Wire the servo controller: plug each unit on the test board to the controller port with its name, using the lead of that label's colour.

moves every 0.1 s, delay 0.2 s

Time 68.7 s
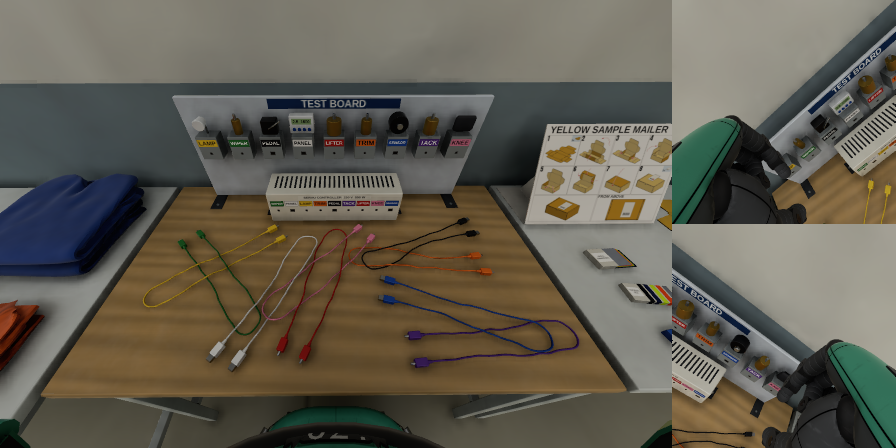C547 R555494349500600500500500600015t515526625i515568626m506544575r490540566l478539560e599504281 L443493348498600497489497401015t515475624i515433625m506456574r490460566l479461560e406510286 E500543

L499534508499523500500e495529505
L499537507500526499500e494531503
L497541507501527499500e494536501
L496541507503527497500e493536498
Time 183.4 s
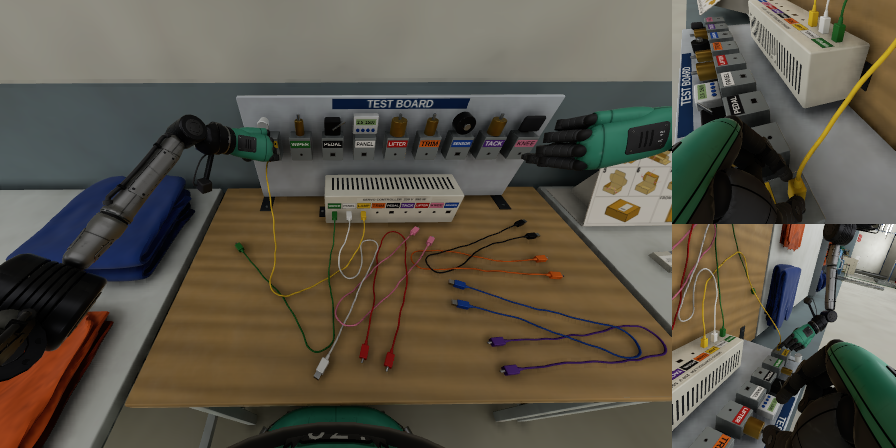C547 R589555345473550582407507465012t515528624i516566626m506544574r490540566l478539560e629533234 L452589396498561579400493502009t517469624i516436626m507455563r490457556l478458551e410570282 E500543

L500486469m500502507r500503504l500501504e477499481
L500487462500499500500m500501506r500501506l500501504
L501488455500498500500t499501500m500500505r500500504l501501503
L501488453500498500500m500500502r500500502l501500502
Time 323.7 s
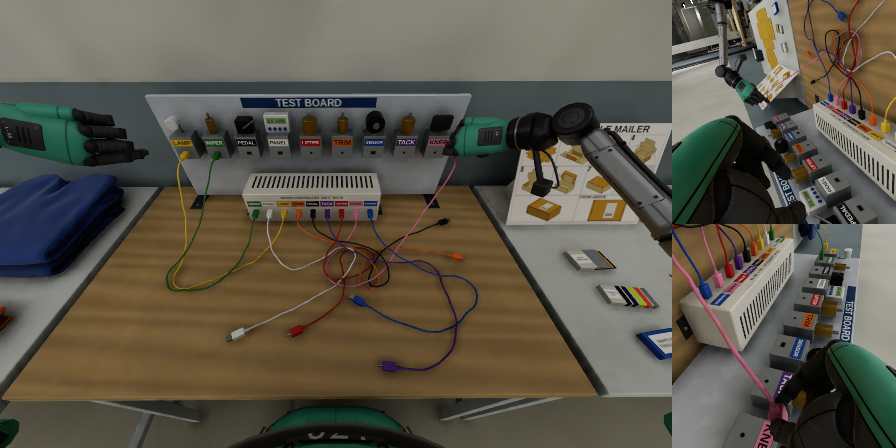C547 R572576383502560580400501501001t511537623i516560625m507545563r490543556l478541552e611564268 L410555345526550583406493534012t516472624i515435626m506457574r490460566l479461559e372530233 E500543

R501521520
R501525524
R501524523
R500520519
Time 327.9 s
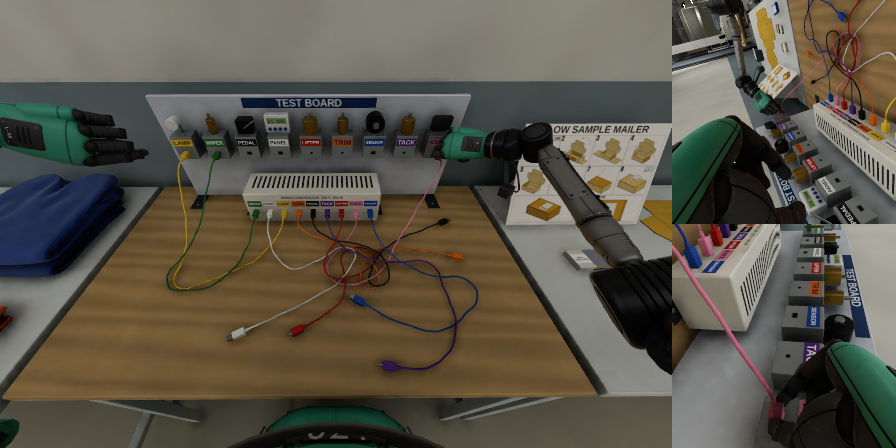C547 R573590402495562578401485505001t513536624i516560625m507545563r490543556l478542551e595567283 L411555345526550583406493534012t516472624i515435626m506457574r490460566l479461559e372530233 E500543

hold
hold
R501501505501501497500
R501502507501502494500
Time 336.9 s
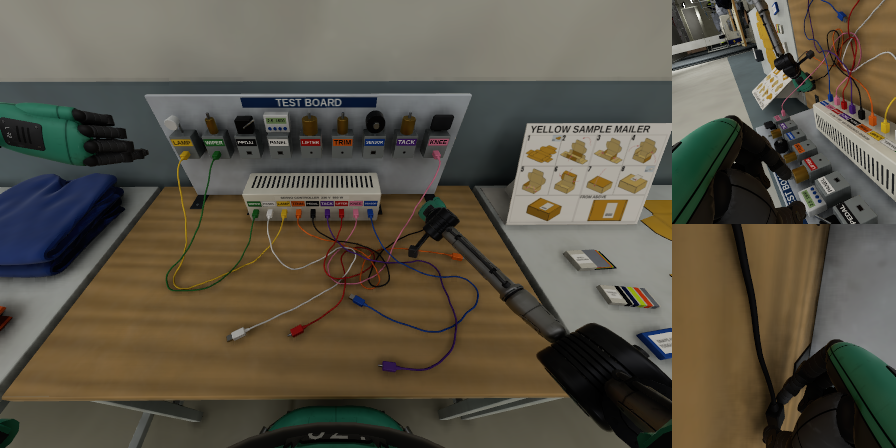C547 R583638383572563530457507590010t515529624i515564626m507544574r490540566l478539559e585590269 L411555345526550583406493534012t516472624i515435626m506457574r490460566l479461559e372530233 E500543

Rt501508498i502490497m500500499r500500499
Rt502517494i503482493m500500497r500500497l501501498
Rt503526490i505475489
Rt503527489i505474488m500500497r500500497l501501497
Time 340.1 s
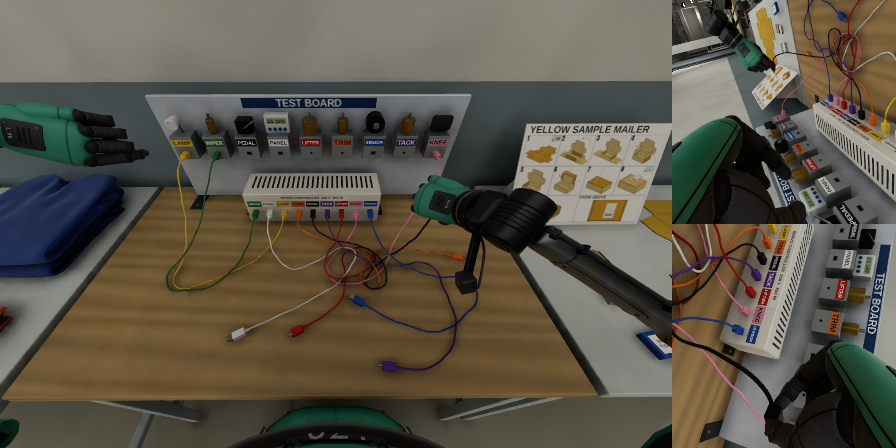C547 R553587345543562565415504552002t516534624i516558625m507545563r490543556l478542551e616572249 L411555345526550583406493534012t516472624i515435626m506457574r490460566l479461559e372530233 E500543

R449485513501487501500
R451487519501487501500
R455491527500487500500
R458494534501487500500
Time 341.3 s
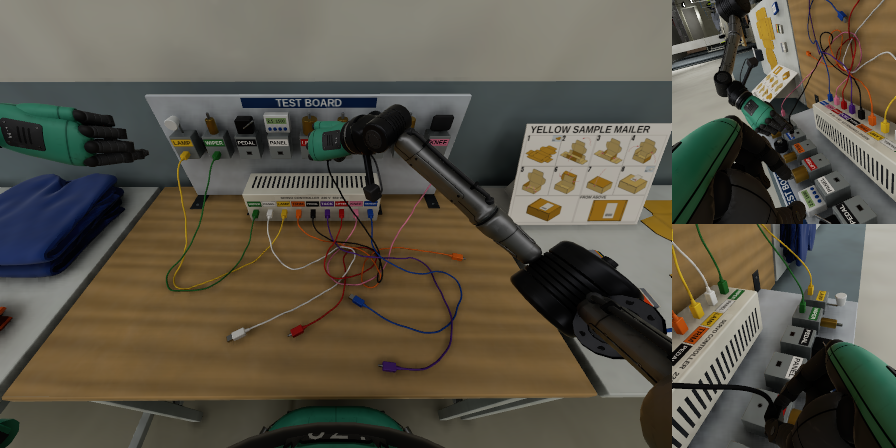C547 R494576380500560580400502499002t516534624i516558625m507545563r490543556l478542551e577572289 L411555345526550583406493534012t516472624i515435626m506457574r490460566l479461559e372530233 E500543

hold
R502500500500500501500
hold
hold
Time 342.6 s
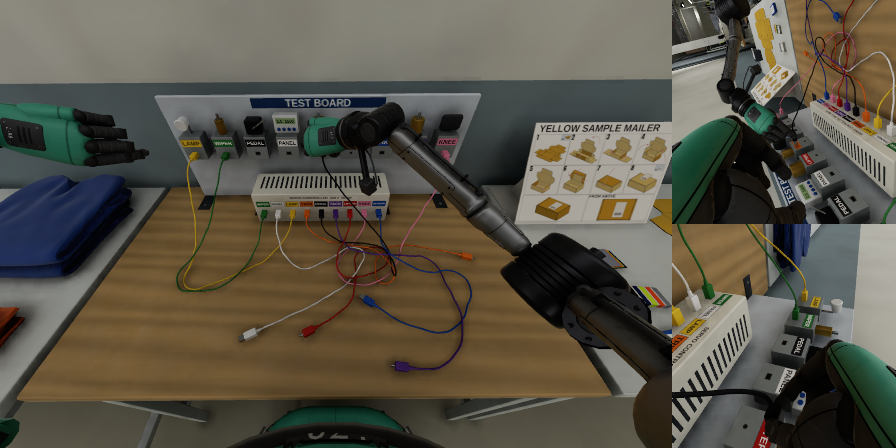C547 R491576383498560580400501497002t516534624i516558625m507545563r490543556l478542551e574571292 L410555345526550583406493534012t516472624i515435626m506457574r490460566l479461559e373530233 E500543

B500551499
B500551500
B500549500
B500546500
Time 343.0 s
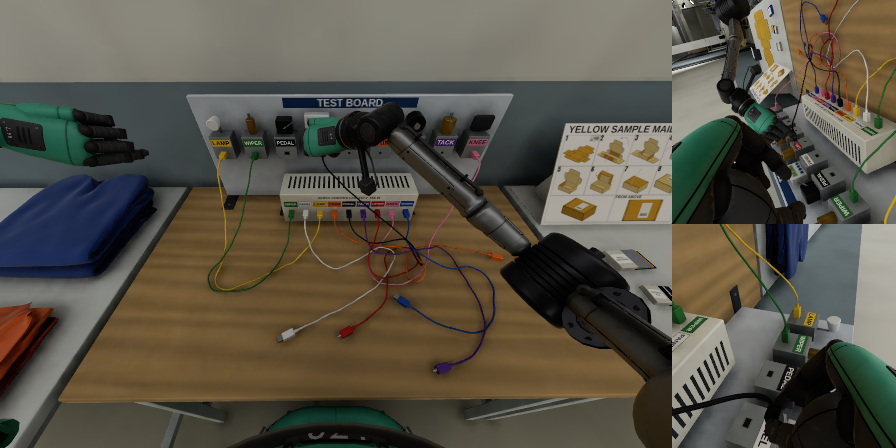C547 R492576383498560580400501497002t515534624i516558625m507545563r490543556l478542551e573571291 L410555345526550583406493534012t516472624i515435626m506457574r490460566l479461559e372530232 E500543

B500541500
B500534500
B500525499
B500515500
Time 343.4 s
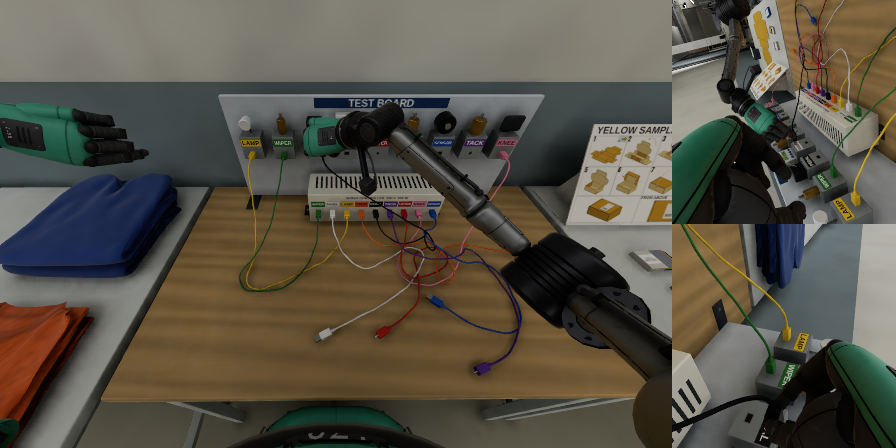C547 R492576383498560580400501497002t515534624i516558625m507545563r490543556l478542551e576571292 L411556345526550583406494534012t516472624i515435626m506457574r490460566l479461559e375530233 E500543

hold
hold
hold
hold
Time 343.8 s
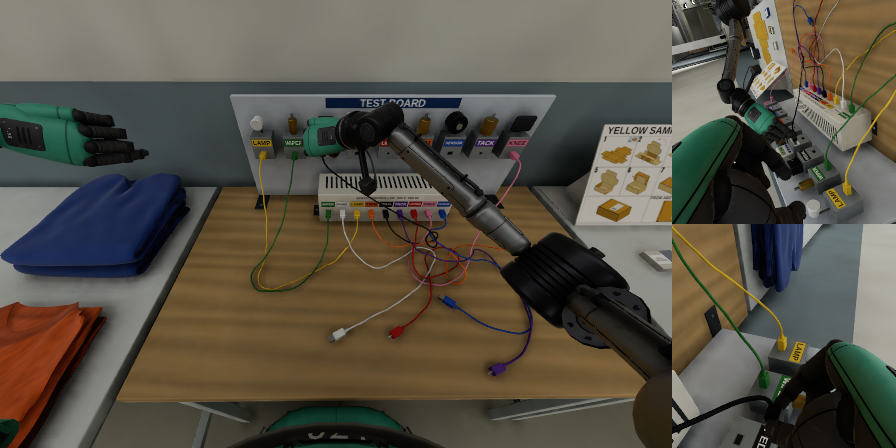C547 R492576383498560580400502497002t515534624i516558625m507545563r490543556l478542551e573570292 L411556345526550583406494534012t516472624i515435626m506457574r490460566l479461559e373530233 E500543

hold
R498501501
R499510508
R500520515
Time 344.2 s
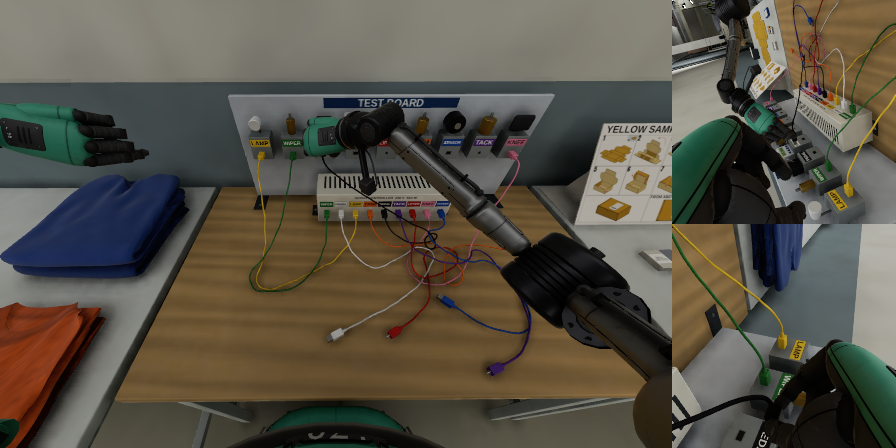C547 R492576383498560580400501497002t515534624i516558625m507545563r490543556l478542551e573570292 L411555345526550583406493534012t516472624i515435626m506457574r490460566l479461559e372530233 E500543

R499524518500499500500
R499523519
R499518517
R500514513
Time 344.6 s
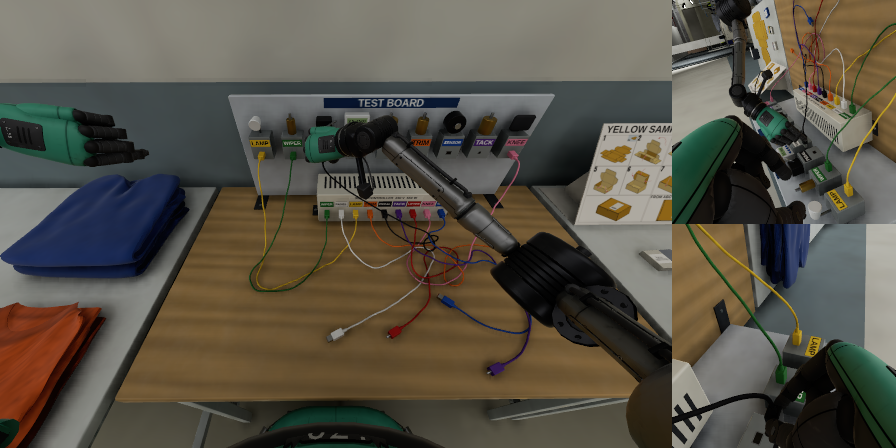C547 R491585390497560580400501496002t515534624i516558625m507545563r490543556l478542551e570571292 L410555345526550583406493534012t516472624i515435626m506457574r490460566l479461559e372530233 E500543

R500507507
hold
R500499500
hold
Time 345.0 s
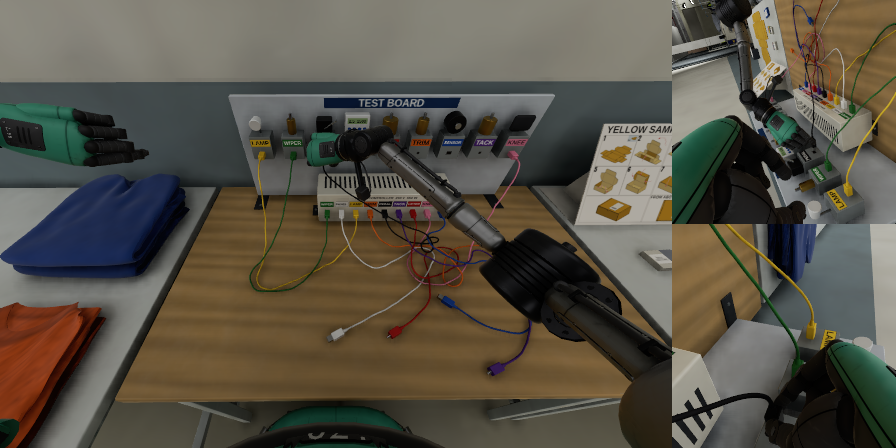C547 R491590395497560580400501496002t515534624i516558625m507545563r490543556l478542551e566570293 L411555345526550583406493534012t516472624i515435626m506457574r490460566l479461559e372530233 E500543

hold
hold
R502500502499500503500
R504500505498501506500
R503500507499501505500
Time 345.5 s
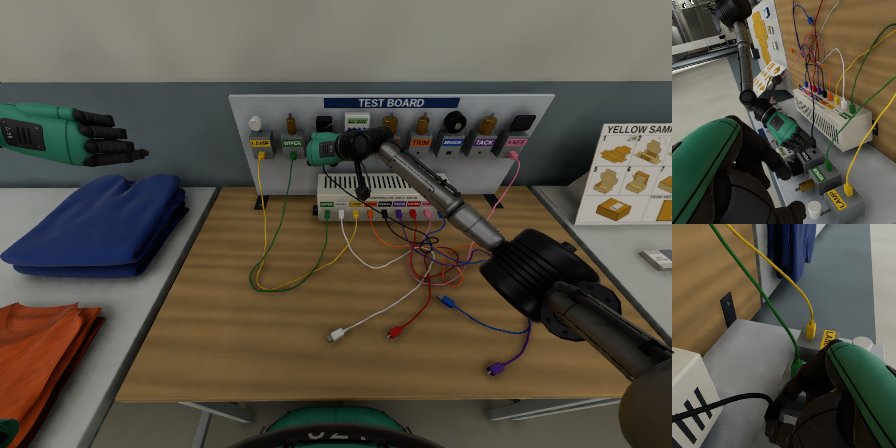C547 R491590395497560580400501496002t515534624i516558625m507545563r490543556l478542551e566570293 L411555345526550583406493534012t516472624i515435626m506457574r490460566l479461559e372530233 E500543

R501500507
R500500507
R501499505500499500500
R501497503500499499500
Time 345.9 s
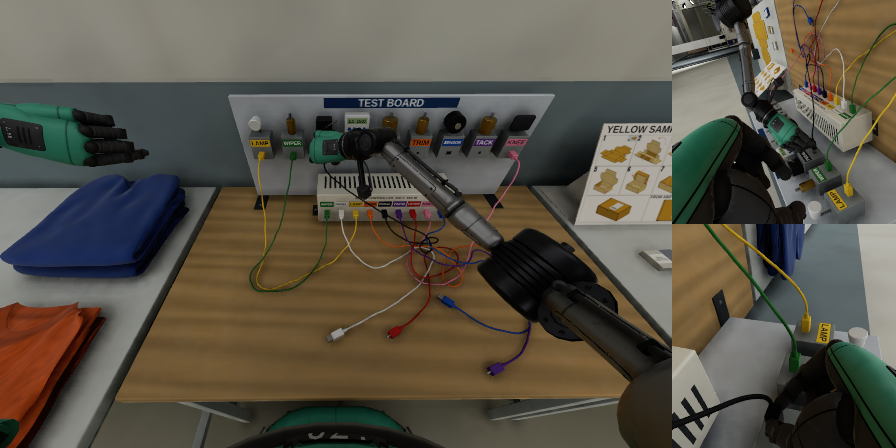C547 R492590397494561579400495497002t515534624i516558625m507545563r490543556l478542551e565570293 L411555345526550583406493534012t516472624i515435626m506457574r490460566l479461559e372530233 E500543

R501496503
R500500504
R500503504
R501501503
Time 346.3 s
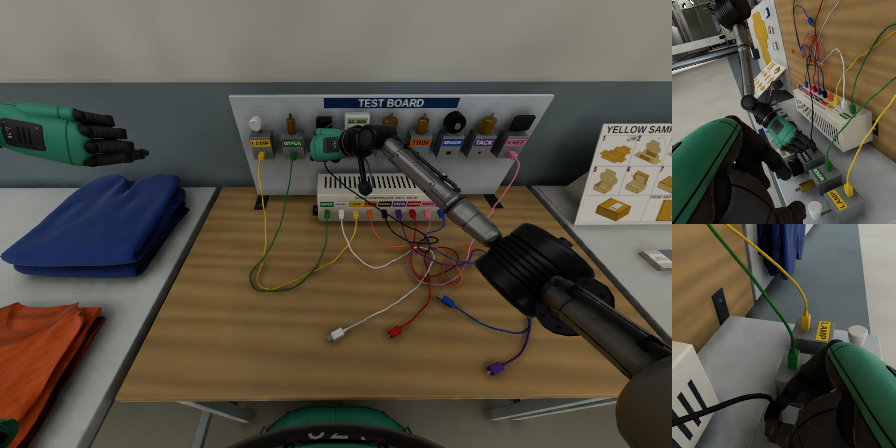C547 R492589399494561579400496496002t516534624i516558625m507545563r490543556l478542551e564569295 L411555345526550583406493534012t516472624i515435626m506457574r490460566l479461559e372530233 E500543

R501497504
R501498504500500499500
R501501504
hold
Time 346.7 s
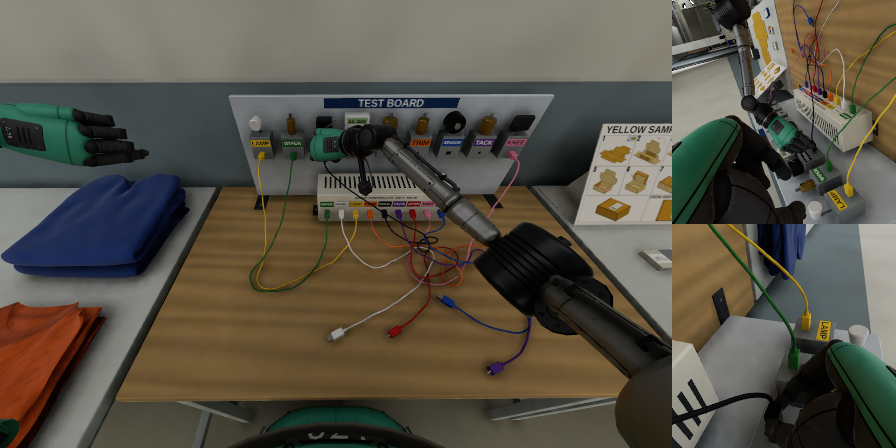C547 R492589399494561579400496496002t516534624i516558625m507545563r490543556l478542551e563568295 L411555345526550583406493534012t516472624i515435626m506457574r490460566l479461559e372530233 E500543

hold
hold
hold
R501502506501499498500
R502503507501498497500
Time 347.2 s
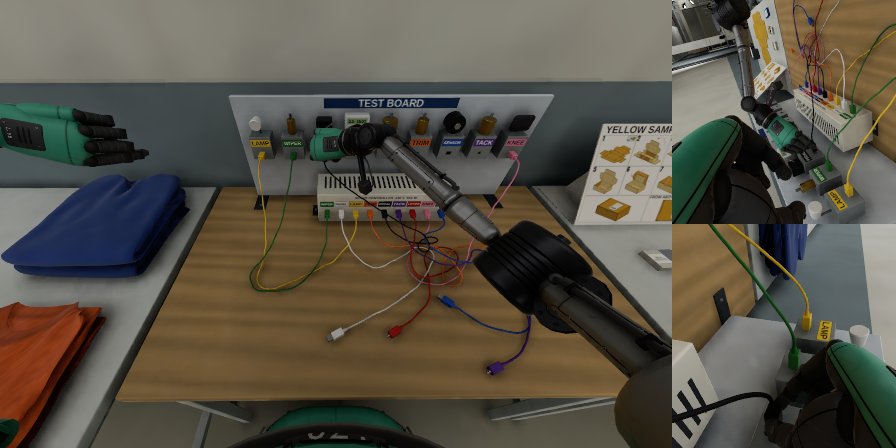C547 R492589399495562579400497495002t516534624i516558625m507545563r490543556l478542551e563568295 L411555345526550583406493534012t516472624i515435626m506457574r490460566l479461559e372530233 E500543

R502500508500498497500
R503497508500499497500
R503500508
R502505508501500499500
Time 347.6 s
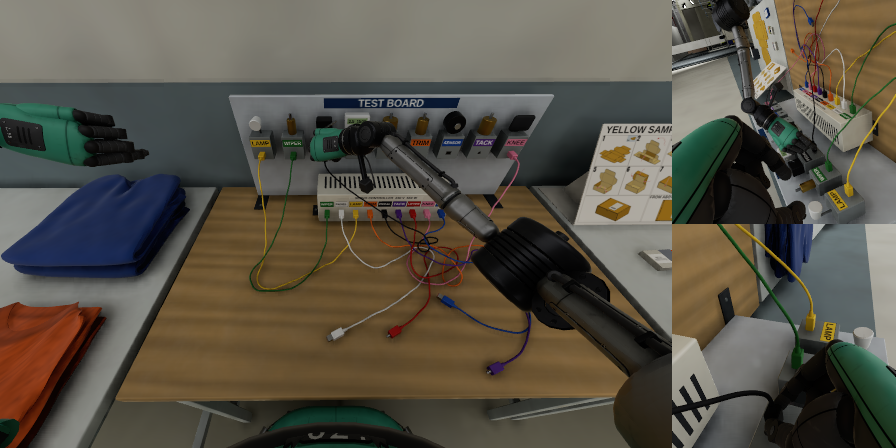C547 R492590400495561579400500493002t516534624i516558625m507545563r490543556l478542551e562567296 L411555345526550583406493534012t516472624i515435626m506457574r490460566l479461559e372530233 E500543

R502502507t502532484i507466481
R502498507
R502499507
R502501507
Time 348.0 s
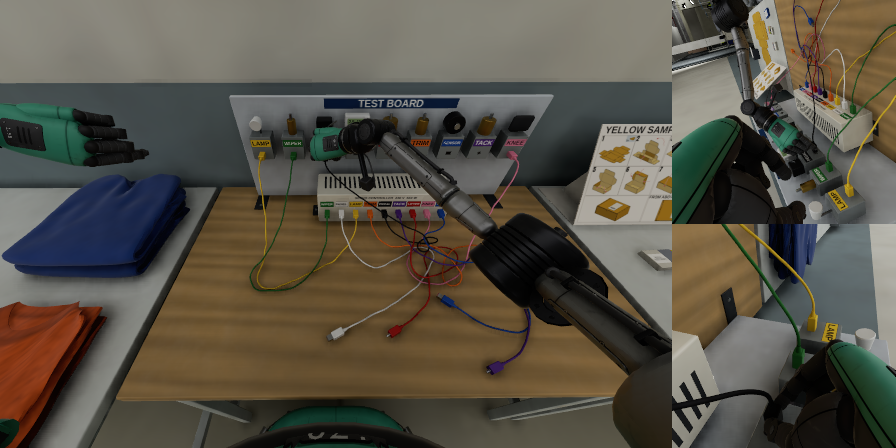C547 R492590401495561579400502492002t517534624i516558625m507545563r490543556l478542551e561566297 L411555345526549583406493534012t516472624i515435626m506457574r490460566l479461559e372530234 E500543

R502502507
hold
hold
R502504508500501500500
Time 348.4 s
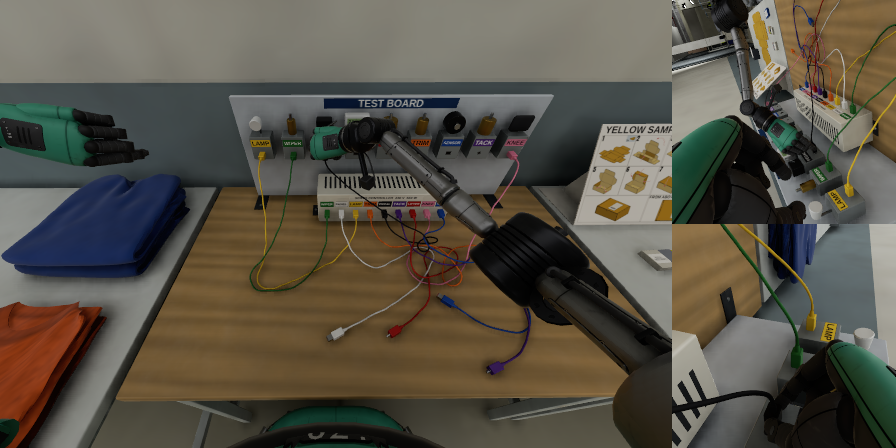C547 R492589401495561579400502492002t517534623i516558625m507545563r490543556l478542551e561566297 L411555345526549583406493534012t516472624i515435626m506457574r490460566l479461559e372530234 E500543

R503505509500502500500
R503502509501502499500
R503499510501501498500
R503501511
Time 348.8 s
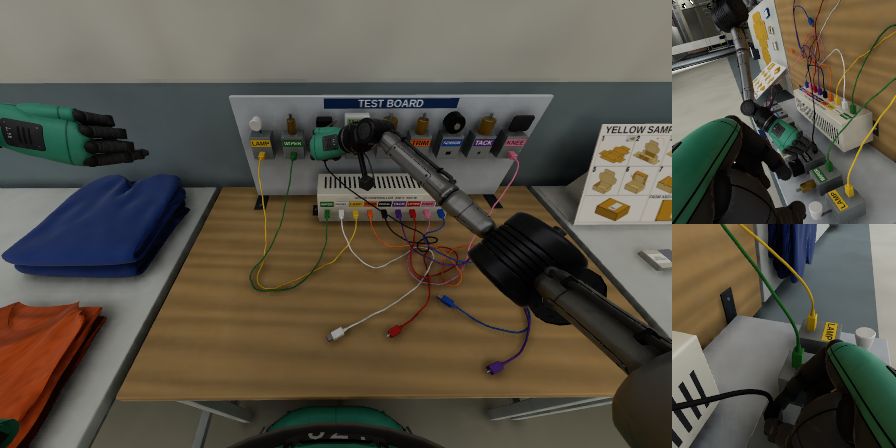C547 R492590401495562578400502493002t517534623i516558625m507545563r490543556l478542551e561566297 L411555345526549583406493534012t516472624i515435626m506457574r490460566l479461559e372530234 E500543

R504505510t503533485i507467482
R503503508
R504499507
R504500507
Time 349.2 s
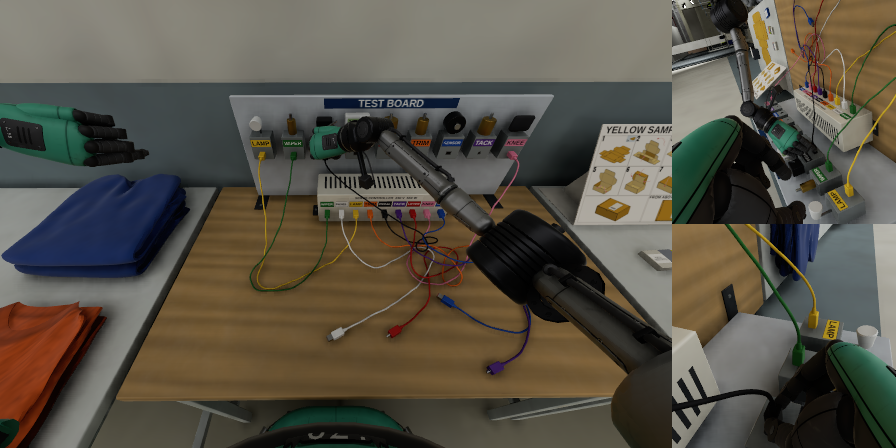C547 R492590402496562579400503493002t517534623i516558625m507545563r490543556l478542551e560565297 L411555345526549583406493534012t516472624i515435626m506457574r490460566l479461559e372530233 E500543

R504502507
hold
hold
R502501504500500500500t501517494i503482493
R500500501t500499500i500499500
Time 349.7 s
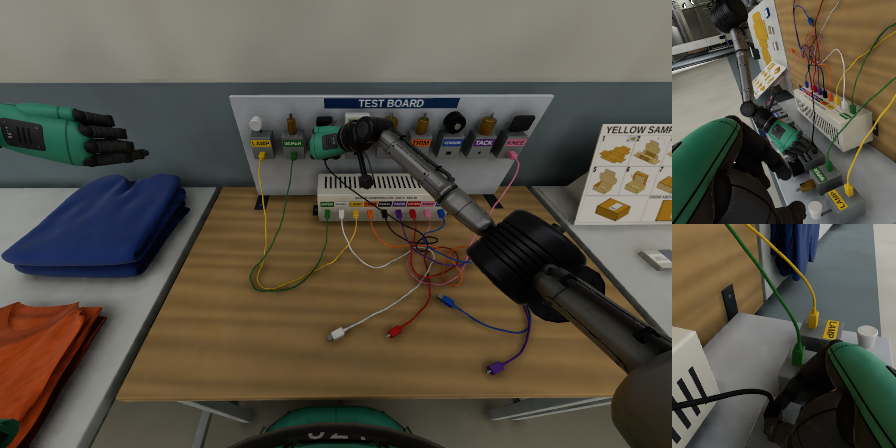C547 R492589402496562579400503493002t517534623i516558625m507545563r490543556l478542551e560565297 L411555345526549583406493534012t516472624i515435626m506457574r490460566l479461559e372530233 E500543

Ri500501500
Rt500499500i500502500
Rt500499500i500502500
R500498499500500499500t500498500i500502500
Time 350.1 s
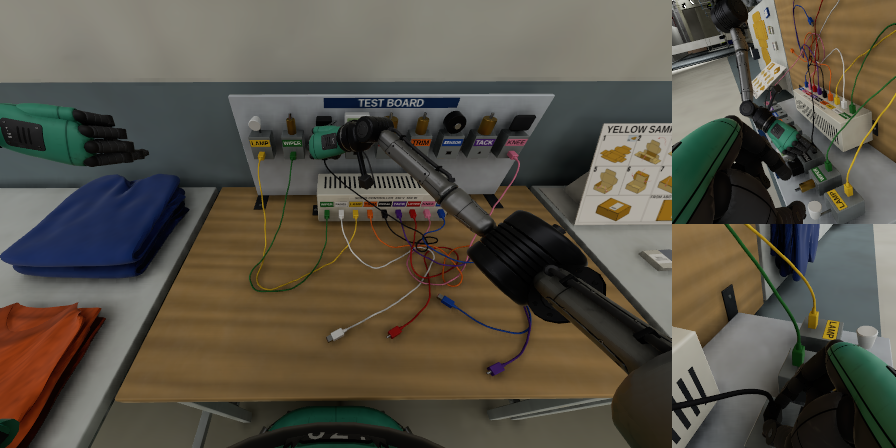C547 R492589401496562579400503493005t517532624i516560626m507545563r490543556l478542551e560565296 L411555345526550583406493534012t516472624i515435626m506457574r490460566l479461559e372530233 E500543

R500492493t499496500i499504500m500500503r500499502l501498502
R500487487m500499504r500498506l500499503
R501485481m499499508r500499505l501498505
R501485476500501500500t499499501i500501500l500499504
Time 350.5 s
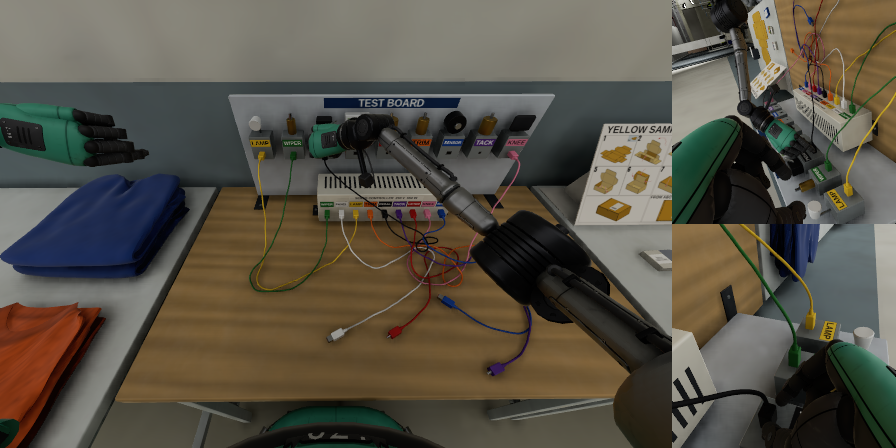C547 R492587400497562579400504493010t517529624i515564626m507544565r490542558l478541552e562565296 L411555345526550583406493534012t516472624i515435626m506457574r490460566l479461559e372530233 E500543

R500487467500502499500r500500502
R499490459500503499500t499500500m500500502r500500502l500500502
R498490454501503498500m500500502r500500502
R498491452501503498500m500500502r500500502l501500502
